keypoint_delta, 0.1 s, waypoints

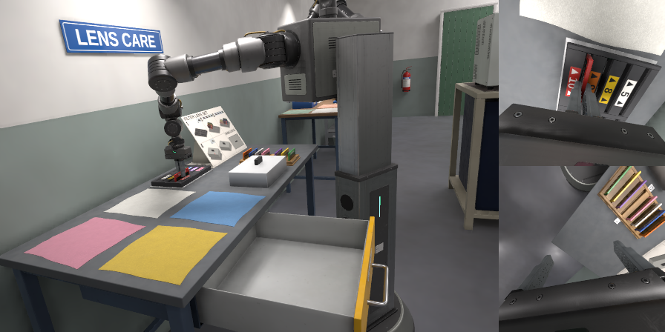R 237 163 1742, 0 100 0, -86 1 -52, 110. L -341 401 1374, 0 100 0, -92 0 39, 5. Base. Camera 1288, -3 28 96, 99 10 0

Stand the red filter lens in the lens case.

R500501501498500500499499498 L499501499486500507517500494 B500500500
